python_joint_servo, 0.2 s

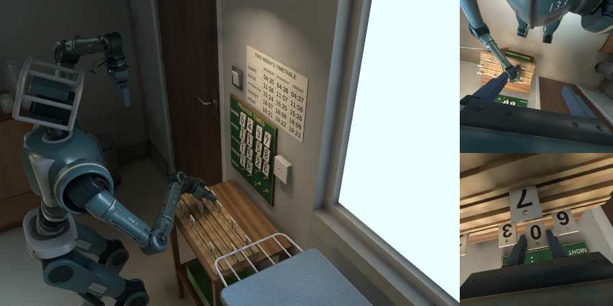R joints 32 19 -49 97 1 -75 53, 562 -96 770, 71 -2 -70, 3 100 0, 39. L joints 158 18 -104 86 -27 104 -112, 285 47 1265, 0 0 -100, 0 100 0, 110. Torso joints 330. Camera -59 -1370 1930, 41 73 -55, 86 -50 -2
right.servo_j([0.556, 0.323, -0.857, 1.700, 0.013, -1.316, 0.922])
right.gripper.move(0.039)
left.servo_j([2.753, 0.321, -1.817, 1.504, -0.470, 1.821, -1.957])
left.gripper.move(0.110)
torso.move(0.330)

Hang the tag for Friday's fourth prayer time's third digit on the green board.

right.servo_j([0.627, 0.339, -0.823, 1.734, 0.092, -1.387, 0.876])
right.gripper.move(0.030)
left.servo_j([2.752, 0.321, -1.817, 1.506, -0.471, 1.819, -1.957])
